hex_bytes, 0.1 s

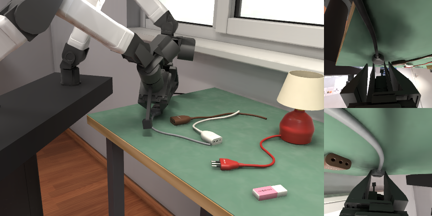R -10 337 919, 13 66 74, -98 0 18, 34. L -2 323 968, -14 66 -74, 98 1 -18, 56. Camera 353, 1 34 94, 100 -3 0

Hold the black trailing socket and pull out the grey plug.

800800800800800800AEB8257FB8428008008004F9
